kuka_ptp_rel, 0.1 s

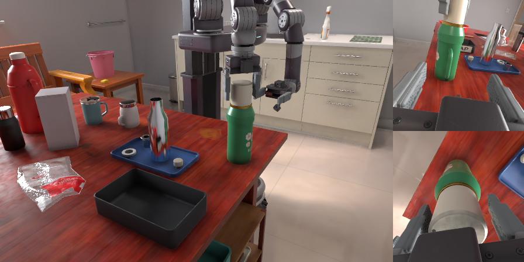R joints 36 38 18 92 0 32 -1, 402 -435 978, -1 0 -100, -57 -82 0, 86. L joints -28 78 38 61 -61 -88 3, 363 -191 897, 3 -100 0, -100 -3 1, 94. Torso joints 811. Base. Camera 894 -1172 1252, -62 66 -41, 74 67 -3

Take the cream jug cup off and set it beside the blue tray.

R: PTP_REL {A1 0.00, A2 0.06, A3 0.00, A4 -0.03, A5 0.02, A6 0.05, A7 -0.02}
R: GRIP(57.0)
